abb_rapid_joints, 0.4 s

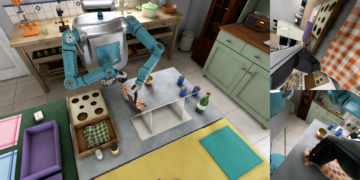R joints 34 23 -59 122 51 -77 4, 275 23 98, -22 3 -97, 28 96 -3, 0, tips 15 35 124, 23 48 125, 4 48 126. L joints 65 24 -79 87 67 -41 -42, 520 -13 100, 41 -7 -91, 6 100 -5, 0, tips 15 -38 125, 22 -50 126, 4 -46 125. Torso joints 348. Base. Camera 1074 -368 928, -57 38 -73, 53 85 2
T_ROB_R: MoveAbsJ [33.7,22.8,-59.2,121.8,50.7,-77.2,3.7], vmax, fine, tool0;
T_ROB_R: g_MoveTo 0.0;
T_ROB_R: Set_thumb [14.7,35.0,124.2];
T_ROB_R: Set_index [22.5,48.5,125.0];
T_ROB_R: Set_middle [3.9,47.6,125.6];
T_ROB_L: MoveAbsJ [65.3,23.6,-79.0,87.1,67.4,-41.3,-41.6], vmax, fine, tool0;
T_ROB_L: g_MoveTo 0.0;
T_ROB_L: Set_thumb [15.4,-37.7,125.1];
T_ROB_L: Set_index [21.8,-50.1,125.6];
T_ROB_L: Set_middle [3.9,-46.3,125.1];
Set_torso [348.2];
Set_base [0.0,0.0,0.0];

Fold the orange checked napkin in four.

T_ROB_R: MoveAbsJ [24.7,35.0,-60.6,126.0,42.7,-66.2,-3.5], vmax, fine, tool0;
T_ROB_R: Set_thumb [16.5,48.8,120.1];
T_ROB_R: Set_index [20.4,39.7,121.2];
T_ROB_R: Set_middle [4.7,42.1,122.6];
T_ROB_L: MoveAbsJ [61.4,12.2,-81.2,74.5,64.7,-38.3,-41.7], vmax, fine, tool0;
T_ROB_L: Set_thumb [16.6,-54.2,119.6];
T_ROB_L: Set_index [20.0,-40.6,121.8];
T_ROB_L: Set_middle [4.9,-42.8,123.6];
Set_base [-0.2,0.0,0.0];
